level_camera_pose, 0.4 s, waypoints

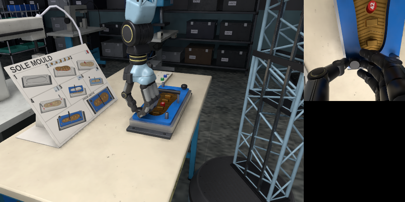R -47 378 764, 0 100 0, 88 0 -48, 25, tips 0 -24 176, 30 21 177, 0 24 178, -30 19 177. Camera 454, 0 42 91, 100 0 0
R488595441500600500588500452025t500500500i500500500m500500500r500500500

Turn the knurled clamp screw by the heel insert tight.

R488594441500600500594500465030t500497500i500503500m500503500r500503500
